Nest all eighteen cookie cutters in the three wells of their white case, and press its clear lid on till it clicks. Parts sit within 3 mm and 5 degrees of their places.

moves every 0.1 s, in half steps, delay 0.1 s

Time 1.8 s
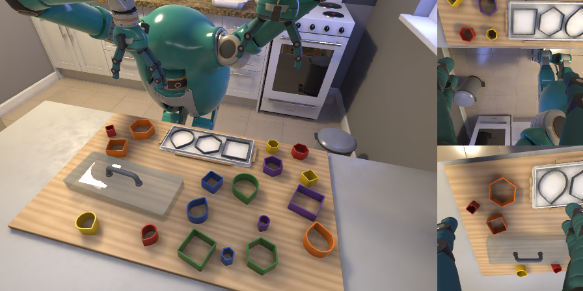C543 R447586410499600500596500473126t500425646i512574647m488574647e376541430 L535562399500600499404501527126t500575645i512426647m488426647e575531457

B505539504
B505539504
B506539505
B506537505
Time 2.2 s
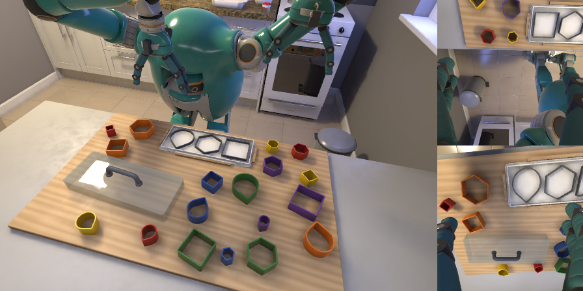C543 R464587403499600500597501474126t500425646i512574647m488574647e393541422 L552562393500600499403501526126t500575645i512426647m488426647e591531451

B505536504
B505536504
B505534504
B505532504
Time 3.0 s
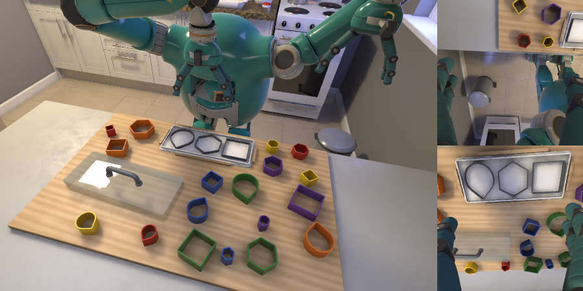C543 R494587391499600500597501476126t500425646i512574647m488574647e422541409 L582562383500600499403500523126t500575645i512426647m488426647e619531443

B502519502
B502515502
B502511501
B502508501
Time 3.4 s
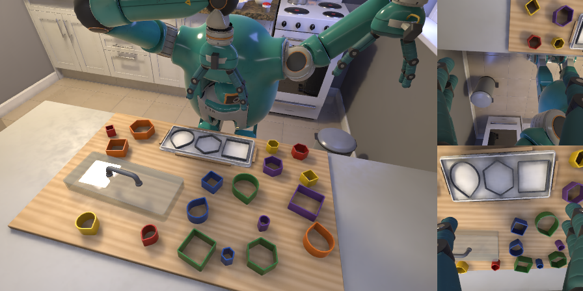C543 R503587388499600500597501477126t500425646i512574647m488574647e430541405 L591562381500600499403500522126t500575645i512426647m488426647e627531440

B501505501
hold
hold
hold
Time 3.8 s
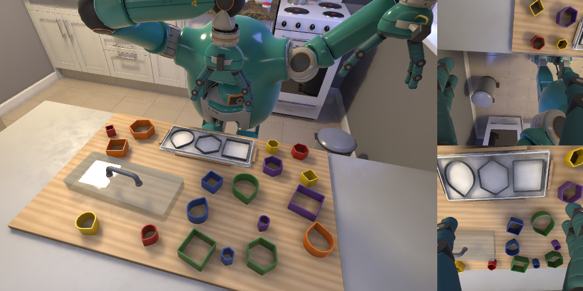C543 R505587386499600500597501477126t500425646i512574647m488574647e433541404 L593562380500600499402500522126t500575645i512426647m488426647e630531440

hold
hold
hold
hold
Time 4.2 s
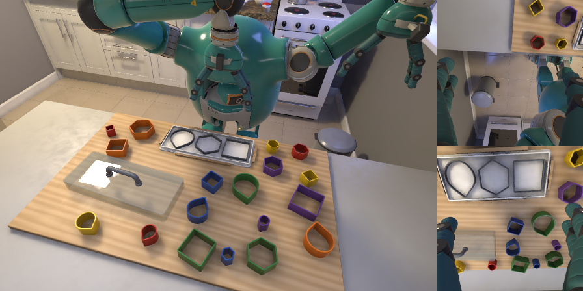C543 R505587387499600500597501477126t500425646i512574647m488574647e433541404 L593562380500600499402500522126t500575645i512426647m488426647e630531440

hold
hold
L504502496500500504500
L508504490500500508500
L513508485499502512500
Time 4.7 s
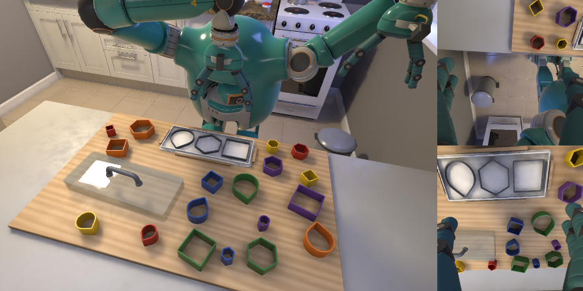C543 R505587387499600500597500477126t500425646i512574647m488574647e433541404 L593562380499600499402499522126t500575645i512426647m488426647e630532440

L517512477499502514500
L519516471501502518500
L520522465501504522500
L520530457501506524500e530550465
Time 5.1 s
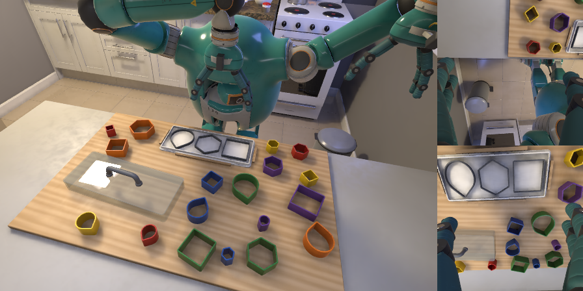C543 R505586387499600500597500477126t500425646i512574647m488574647e433541404 L596564375488599499403489523126t500575645i512426647m488426647e635537436

L516536451501508526500e528558455
L506542444503510526500e524562447
L497548440503512526500e517562437
L485556433503516524500e507562430
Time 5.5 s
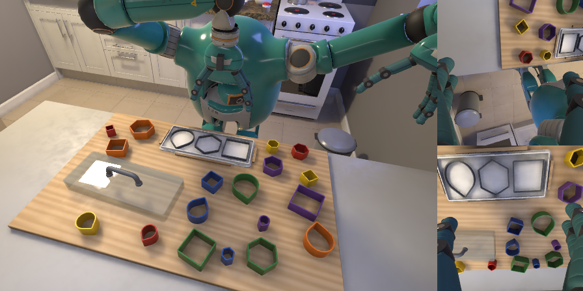C543 R505587387499600500597500477126t500425646i512574647m488574647e433541404 L599572365469595502409470529126t500575645i512426647m488426647e640549427

L471560429505518522500e493558422
L455562428505520520500e482554413
L437562427503522516500e470546411
L421560428504526510500e454540406
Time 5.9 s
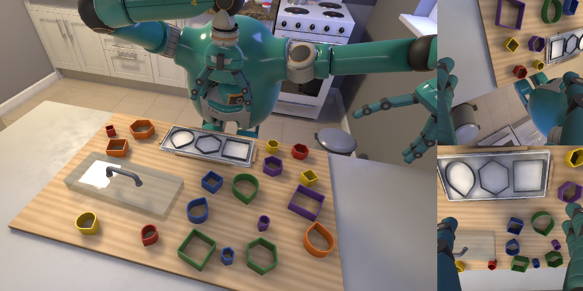C543 R505586387499600500597500477126t500425646i512574647m488574647e433541404 L593585350454588510420453539126t500575645i512426647m488426647e640562410

L411554432500528506500e442526407
L401550438498530502500e430514413
L394542441494530500500e420504416
L390536447492530496500e411498426
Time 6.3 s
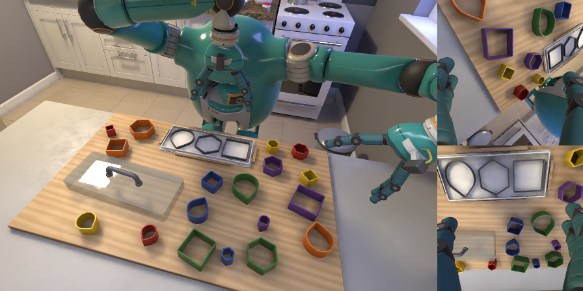C543 R505587387499600500597501477126t500425646i512574647m488574647e433541404 L574597335452585522433449554126t500575645i512426647m488426647e627568389

L392530453488532491500e407486434
L396522459485532487500e404480444
Re500502500 L401516466483530485500e402474456
L409510470483528483500e403472468
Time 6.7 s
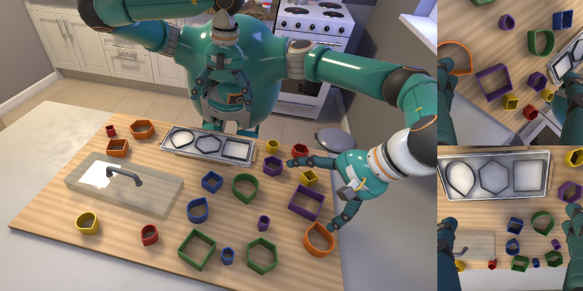C543 R505586387499600500597501477126t500425646i512574647m488574647e433540404 L551603325464590526446457572126t500575645i512426647m488426647e607566374

L415498470479528483500e405464478
L425492475479526483500e411464486
L433488479479524483500e418464494
L443486481479522483500e428466501
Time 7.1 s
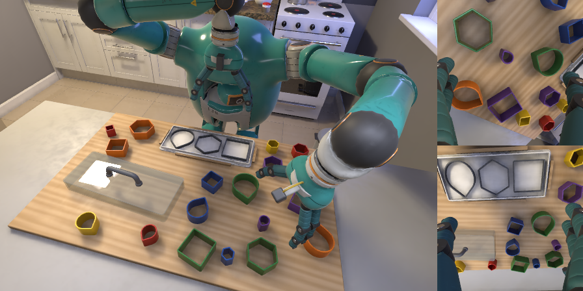C543 R505586387499600500597501477126t500425646i512574647m488574647e433541404 L533604318481596519458474587126t500575645i512426647m488426647e585559368

L451484484481518485500e438474503
L459482486483516487500e446476506
L468484489485514487500e456476510
L476482491486510489500
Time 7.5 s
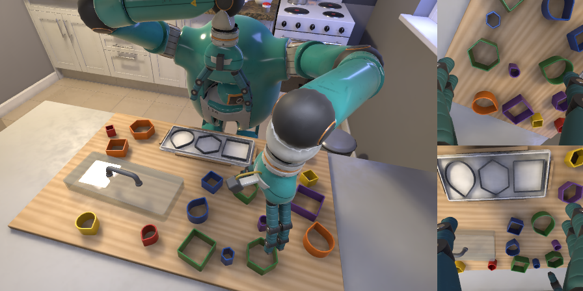C543 R505587387499600500597501477126t500425646i512574647m488574647e433541404 L522601315494600507470491595126t500575645i512426647m488426647e571553369

L482488495492506494500
L490492498496504498500
L496498498
L498500500498500500500
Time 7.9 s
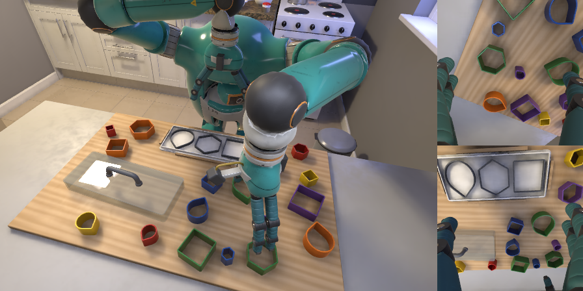C543 R505587387499600500597501477126t500425646i512574647m488574647e433541404 L518598313500600501475499597126t500575645i512426647m488426647e565550370

hold
hold
R484516503500504500500t500503500i500497500m500497500 L492510492500500506500t500497500i500503500m500503500
R464534508500510500500t500512500i500489500m500489500 L483524483497500512500t500488500i500512500m500512500
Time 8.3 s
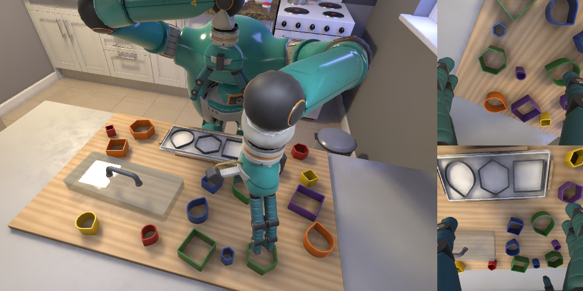C543 R505586387499600500597501477126t500425646i512574647m488574647e433541404 L518598313500600500475500597126t500575645i512426647m488426647e565550370

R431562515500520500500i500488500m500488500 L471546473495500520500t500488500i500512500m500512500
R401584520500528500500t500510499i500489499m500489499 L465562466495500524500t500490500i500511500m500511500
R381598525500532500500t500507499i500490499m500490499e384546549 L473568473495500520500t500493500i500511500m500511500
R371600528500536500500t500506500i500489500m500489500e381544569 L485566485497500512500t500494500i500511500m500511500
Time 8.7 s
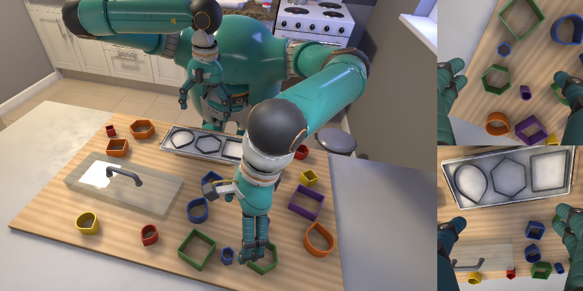C543 R491599390500600500593500464106t500437646i512561647m488561647e418547407 L512607308487599497475500597106t500562646i512439647m488439647e566557368

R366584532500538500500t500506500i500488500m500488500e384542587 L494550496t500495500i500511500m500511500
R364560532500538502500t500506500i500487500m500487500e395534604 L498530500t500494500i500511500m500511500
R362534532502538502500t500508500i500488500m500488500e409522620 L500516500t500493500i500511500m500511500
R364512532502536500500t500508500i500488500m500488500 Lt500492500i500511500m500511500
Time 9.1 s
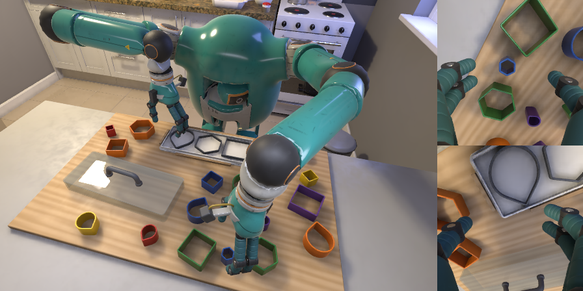C543 R462617396500600500580500440084t500445645i512546647m488546647e393556426 L510618306482598496475499597085t500555646i512453647m488453647e568562366

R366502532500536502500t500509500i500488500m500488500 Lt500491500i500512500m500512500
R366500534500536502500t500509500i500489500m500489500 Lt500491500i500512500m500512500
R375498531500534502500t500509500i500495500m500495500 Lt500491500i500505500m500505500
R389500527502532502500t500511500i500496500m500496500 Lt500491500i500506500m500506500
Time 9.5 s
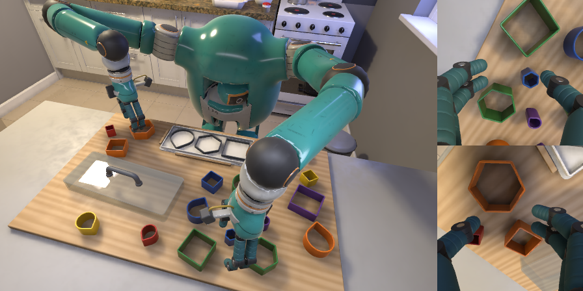C543 R433619403501600500561499421059t500456646i512532647m488532647e379559456 L510618306482598496475499597061t500545646i512466647m488466647e568562366

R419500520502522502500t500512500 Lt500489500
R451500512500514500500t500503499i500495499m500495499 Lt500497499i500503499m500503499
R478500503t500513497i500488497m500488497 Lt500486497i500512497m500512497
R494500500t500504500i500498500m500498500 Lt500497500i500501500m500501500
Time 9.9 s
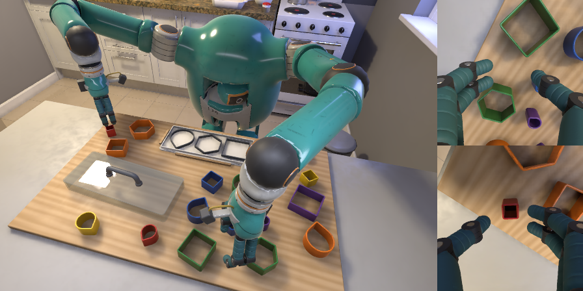C543 R415619407501600500546500411043t500467645i512528646m488528646e378560472 L510618306482598496475499597045t500534646i512472647m488472647e568562366

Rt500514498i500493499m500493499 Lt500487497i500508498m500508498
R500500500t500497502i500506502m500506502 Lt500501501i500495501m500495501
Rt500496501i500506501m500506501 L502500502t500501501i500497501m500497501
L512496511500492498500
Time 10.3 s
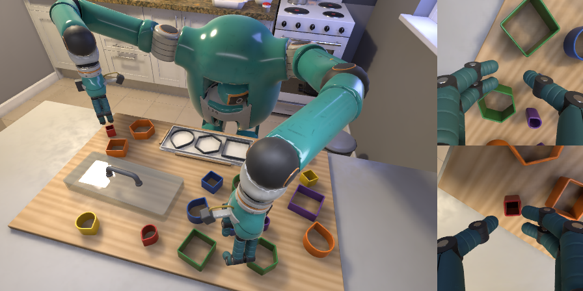C543 R414619407501600500545500411027t500477644i512522646m488522646e378560473 L510618306482598496475499597029t500524644i512478645m488478645e568562366

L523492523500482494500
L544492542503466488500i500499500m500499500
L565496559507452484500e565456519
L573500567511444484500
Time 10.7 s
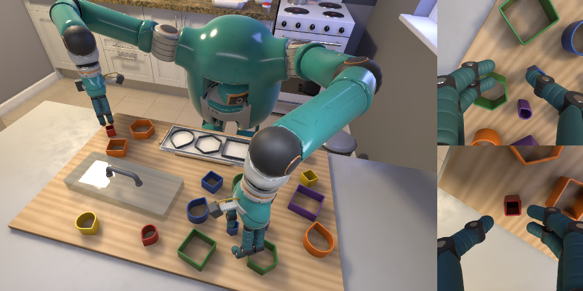C543 R414619407501600500545500411040t500471645i512528647m488528647e378560473 L515617311487599494462500593037t500528646i512474647m488474647e575558367

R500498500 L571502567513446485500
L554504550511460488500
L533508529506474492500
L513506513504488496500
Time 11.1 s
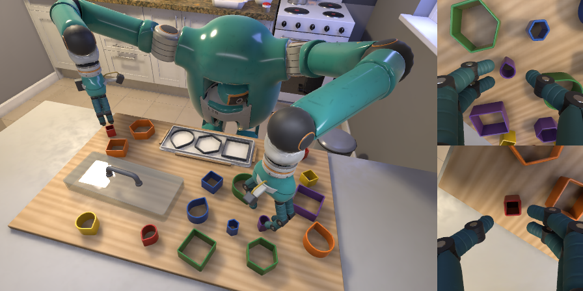C543 R414618407501600500545500411040t500471645i512528647m488528647e378560473 L530618324498600498431500573037t500528646i512473647m488473647e588551372

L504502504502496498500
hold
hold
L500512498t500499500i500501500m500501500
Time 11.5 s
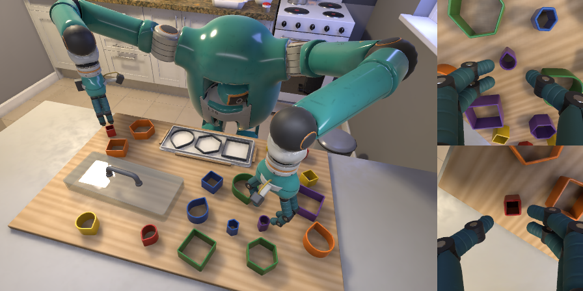C543 R414619407500600500545500411040t500471645i512528647m488528647e378560473 L532618326500600500427500568037t500528646i512473647m488473647e589551372

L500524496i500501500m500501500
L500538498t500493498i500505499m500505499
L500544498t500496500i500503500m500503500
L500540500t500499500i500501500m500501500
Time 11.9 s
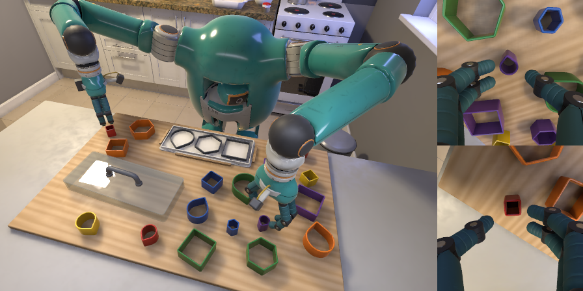C543 R414619407500600500545500411040t500471645i512528647m488528647e378560473 L531623325500600500427500569034t500526645i512475646m488475646e589553372

L500530500t500491498i500507499m500507499
L500516500t500498500i500503500m500503500
Lt500497501i500504501m500504501
L500500500t500496499i500504499m500504499
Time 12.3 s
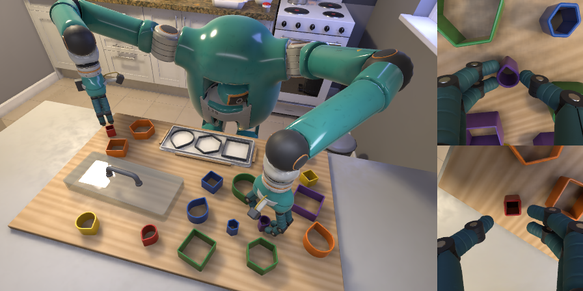C543 R414619407500600500545500411040t500471645i512528647m488528647e378560473 L532630325500600500427500569022t500519644i512480646m488480646e589556370

Lt500482493i500514495m500514495
Lt500475488i500520492m500519492
Lt500480491i500517494m500515494
Lt500483492i500516494m500514495
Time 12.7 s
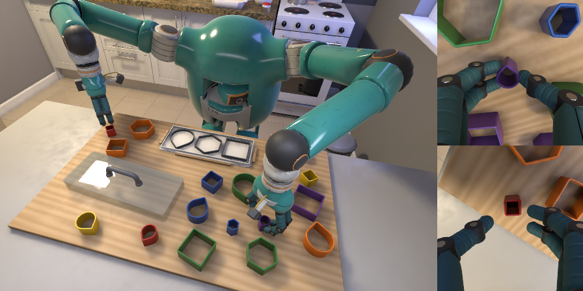C543 R414619407500600500545500411040t500471645i512528647m488528647e378560473 L532630325500600500427500569017t500516644i512482646m488483645e589556370

L500498500t500484494i500515495m500512496
L498486500t500486494i500514495m500511496e496486504
L496470504i500513496
L483450521500498500500t500487495i500512496m500510497
L468442545500496500500
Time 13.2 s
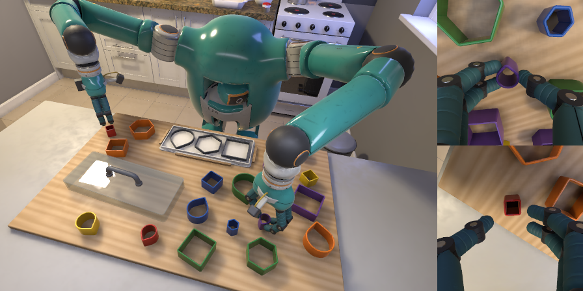C543 R414618407500600500545500411040t500471645i512528647m488528647e378560473 L531627325500600500427500569017t500517644i512482646m488483645e589554371

L449450570500492500500t500488495m500509497
L432470593502488498500t500489496i500511497
L423486605502486498500t500490496i500510497m500508498e464466508
L419494609500486500500e454466508
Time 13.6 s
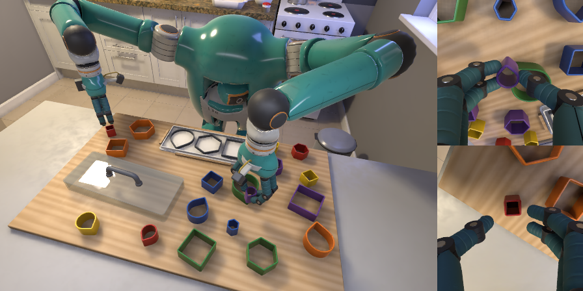C543 R414619407500600500545500411040t500471645i512528647m488528647e378560473 L521617340500600500423500564017t500517644i512482646m488483646e586547373

L419500611500486500500t500491497m500507498e446470508
L419500609500486500500i500509497e436474507
L419500609500486500500t500492497i500508497m500506498e427474511
L419500611502486500500t500493497m500505498e421472517
